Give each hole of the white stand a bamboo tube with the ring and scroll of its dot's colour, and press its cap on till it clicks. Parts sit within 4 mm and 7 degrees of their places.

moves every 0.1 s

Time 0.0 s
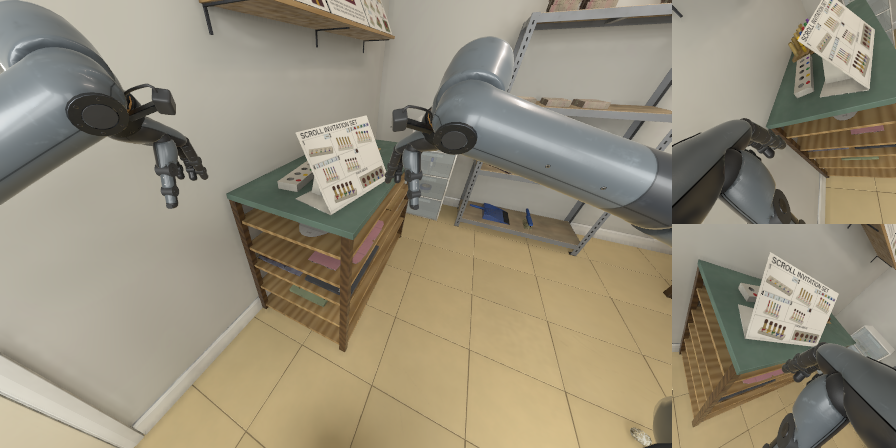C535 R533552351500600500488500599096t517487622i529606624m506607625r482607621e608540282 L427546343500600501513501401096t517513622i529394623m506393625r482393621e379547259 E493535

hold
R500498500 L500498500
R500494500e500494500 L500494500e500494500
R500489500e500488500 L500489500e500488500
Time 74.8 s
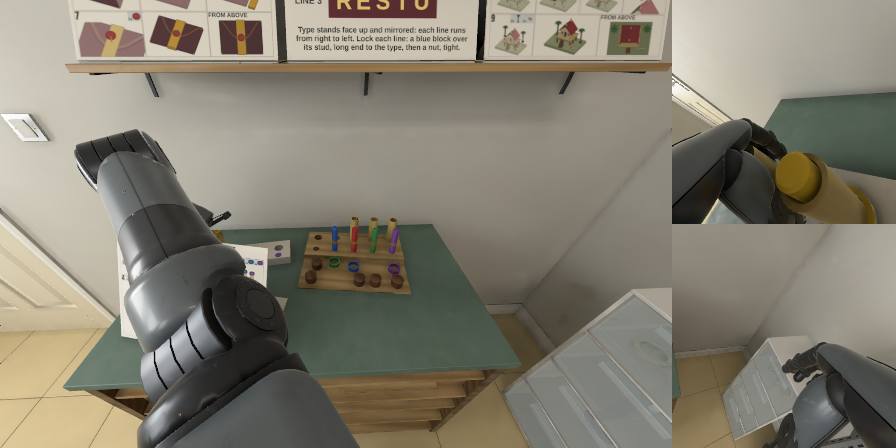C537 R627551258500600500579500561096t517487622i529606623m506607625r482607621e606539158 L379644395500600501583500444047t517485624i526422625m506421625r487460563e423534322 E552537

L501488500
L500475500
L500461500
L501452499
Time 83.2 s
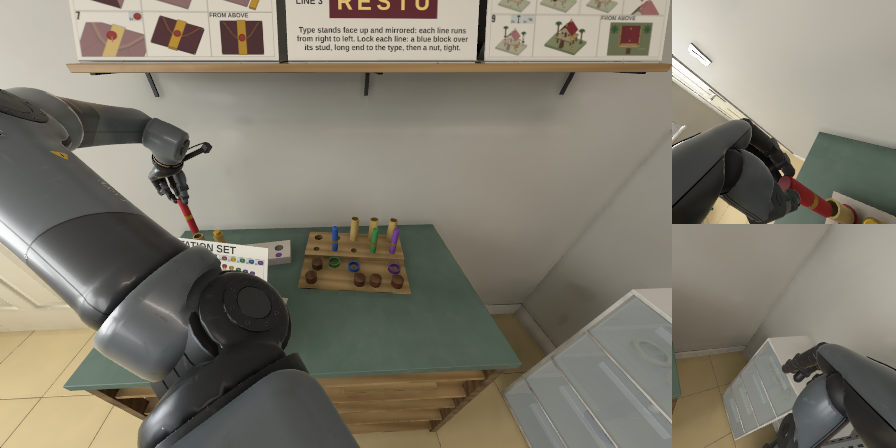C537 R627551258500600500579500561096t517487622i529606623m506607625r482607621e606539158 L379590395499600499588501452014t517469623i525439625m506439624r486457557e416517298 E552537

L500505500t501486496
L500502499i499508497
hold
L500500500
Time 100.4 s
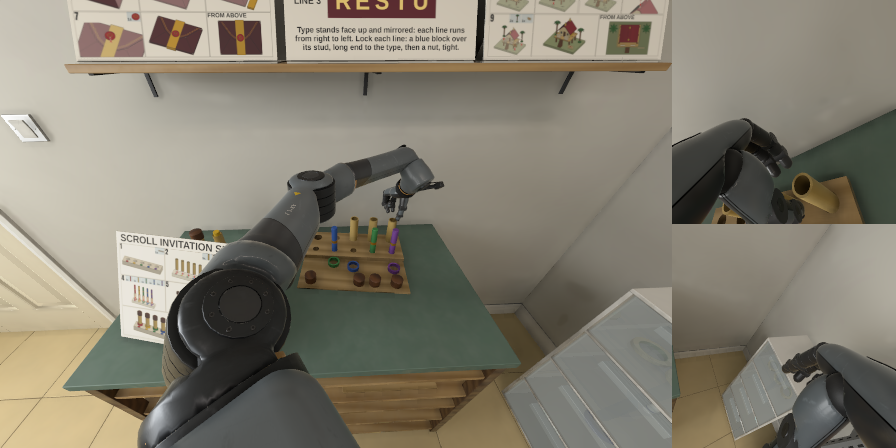C537 R627551258500600500579500561096t517487622i529606623m506607625r482607621e605539158 L554618417500600500528500404038t517480624i526426625m506426625r487460567e486558343 E552537

hold
hold
hold
hold
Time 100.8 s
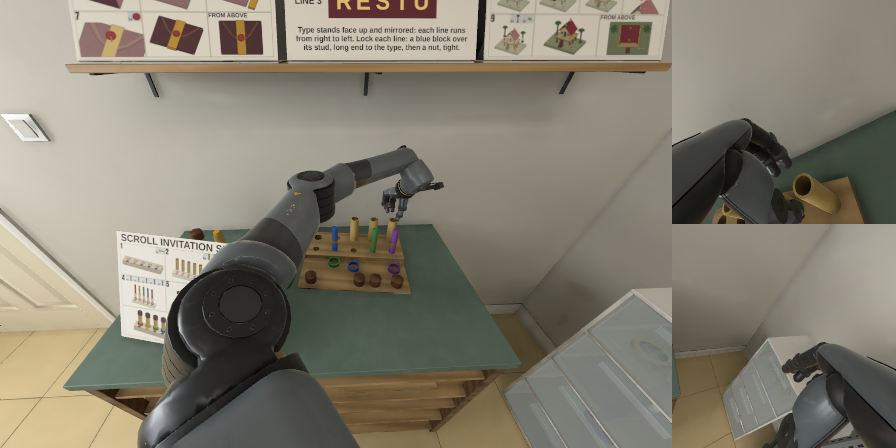C537 R627551258500600500579500561096t517487622i529606623m506607625r482607621e605539158 L554618418500600500528500404038t517480624i526426625m506426625r487460567e486558343 E552537

L502506503
L505512505
L505517503
L503519502
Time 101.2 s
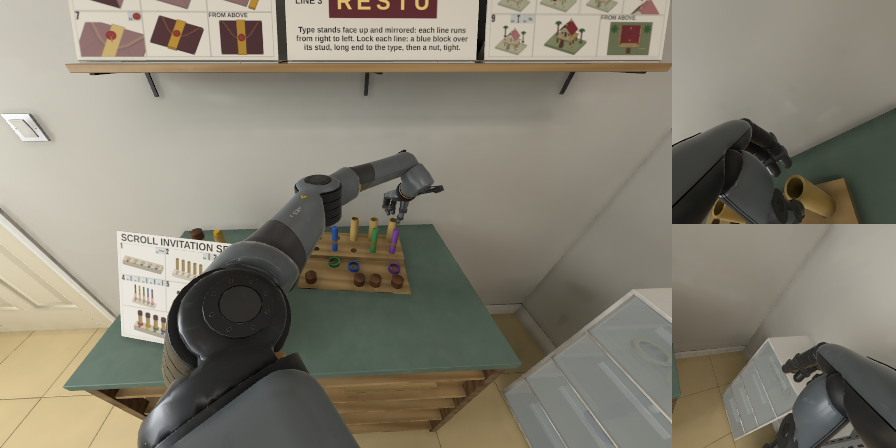C537 R627551258500600500579500561096t517487622i529606623m506607625r482607621e606539158 L555622419500600500528500404038t517480624i526426625m506426625r487460567e490560342 E552537

L500516501
L500512500t500496500i500503500m500503500
L499507500t500491500i499509500m500508500
L500504500t500497500i500504500m500503500
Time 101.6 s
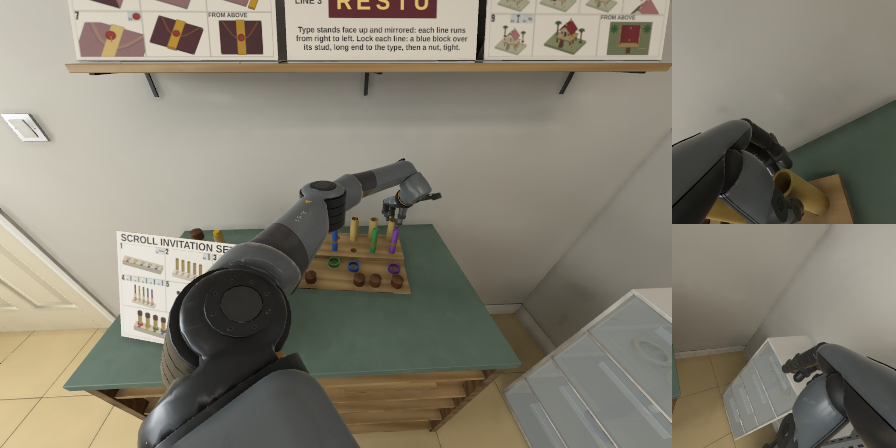C537 R627551258500600500579500561096t517487622i529606623m506607625r482607621e606539158 L555628419500600500528500404031t517477624i526429625m506429625r487460567e492563341 E552537

Lt501490498i500505499m500505499r500500499
Lt502478493i499509497m500509496r500500497
Lt503467487i499516495m500515494
Lt503468488i499517495m500516494r500500497
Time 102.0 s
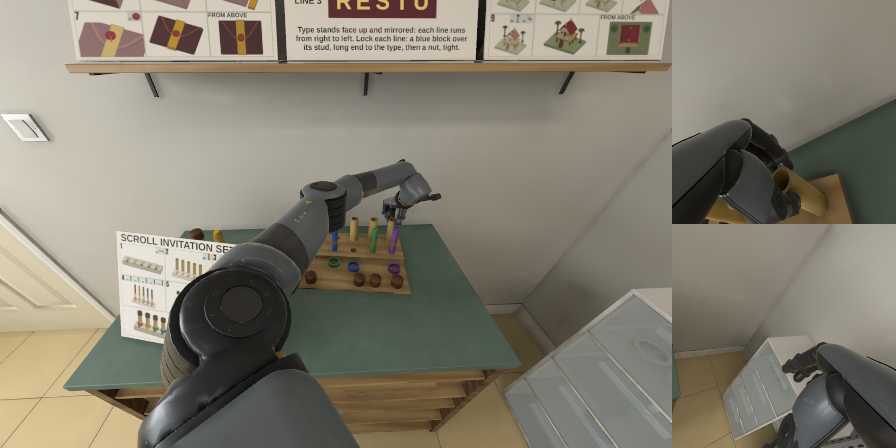C537 R627551258500600500579500561096t517487622i529606623m506607625r482607621e605539158 L555628419500600500528500404023t517471623i525432624m506432624r487460564e492563341 E552537

L499498499m500516494r500500497
L500488499t504470488i499517495r500500497
L500476500r500500497
L499462500t504469487r500500497
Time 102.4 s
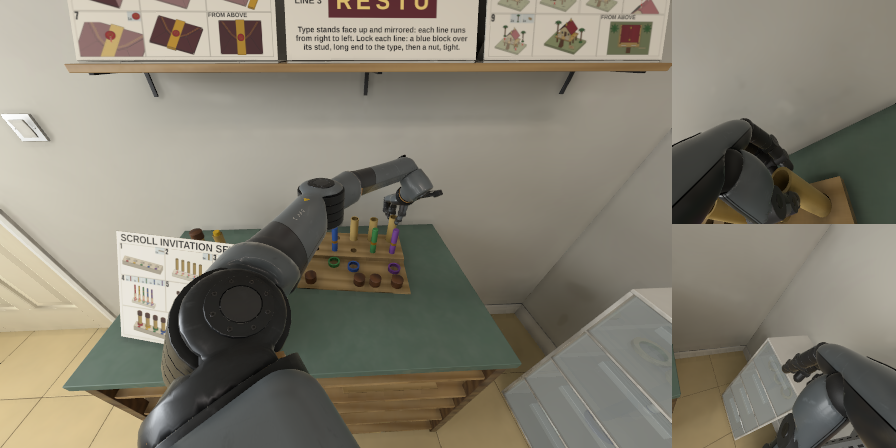C537 R627551258500600500579500561096t517487622i529606623m506607625r482607621e605539158 L555623419500600500528500404022t516471623i525433624m506432624r487460561e490560342 E552537

L499453500
L494450501500499500500r500499498
L488451501500498500500
L476458502499495500500
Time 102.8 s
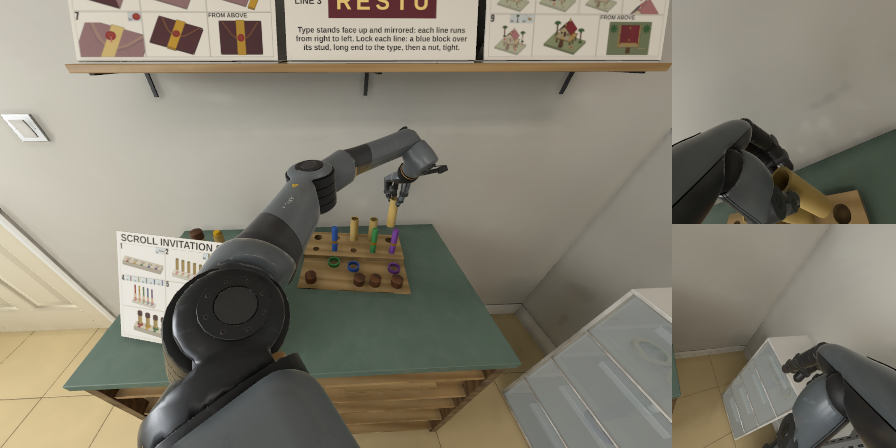C537 R627551258500600500579500561096t517487622i529606623m506607625r482607621e605539159 L552602420500600501529501404022t516471623i525433625m506432624r487459558e485551343 E552537

L464468503499493500500m500517493r500499499
L455482504500491500500
L450495504500490500500
L448501503499490500500
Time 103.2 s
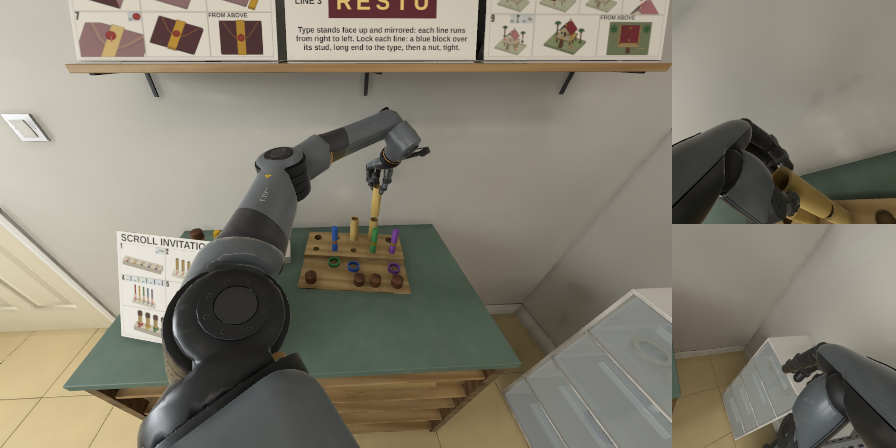C537 R627551258500600500579500561096t517487622i529606623m506607625r482607621e606539158 L534594421501600501542501409022t516471623i525433625m506432624r487458557e471547344 E552537

L448502502499490501500
L448502500499489501500
L448503497499489500500
L447502496500490500500
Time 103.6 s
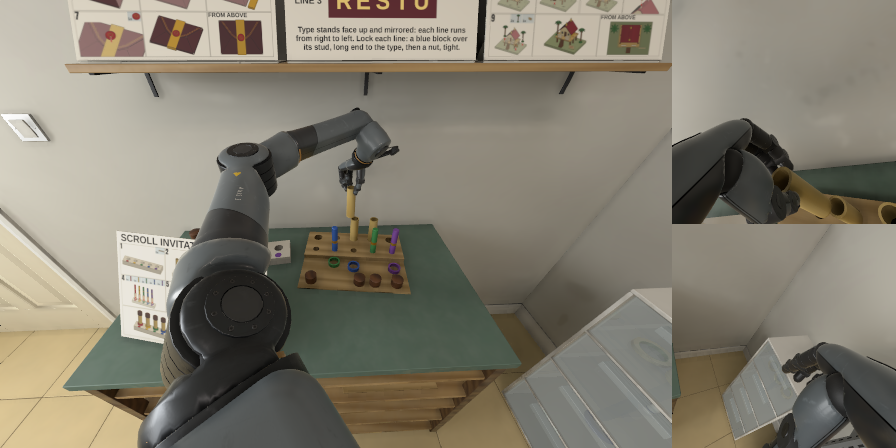C537 R627551258500600500579500561096t517487622i529606623m506607625r482607621e605539158 L511595421500600500556500417022t516471623i525433625m506432624r487458557e455544342 E552537

L447502495500490501500
L449502493499489501500
L450502491499489500500
L449502490499489500500
